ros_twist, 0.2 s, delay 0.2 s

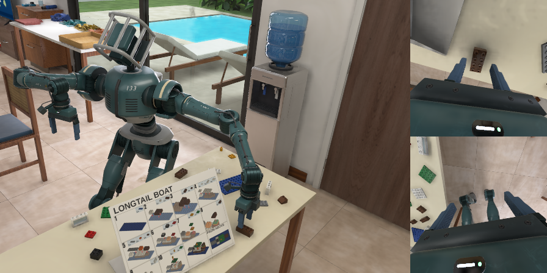R 409 -78 268, 0 0 -100, 0 -100 0, 110. L 339 708 54, 0 0 -100, -97 23 0, 54. Base. Camera 1406 933 967, -83 -32 -46, -39 92 6

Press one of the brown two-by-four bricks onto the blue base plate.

right_twist: {linear: {x: 0.000, y: 0.000, z: 0.000}, angular: {x: 0.00, y: 0.00, z: 0.00}}
right_gripper: {position: 0.110}
left_twist: {linear: {x: 0.011, y: 0.011, z: -0.042}, angular: {x: 0.00, y: 0.00, z: 0.00}}
left_gripper: {position: 0.054}
cmd_vel: {linear: {x: 0.000, y: 0.000}, angular: {z: 0.00}}
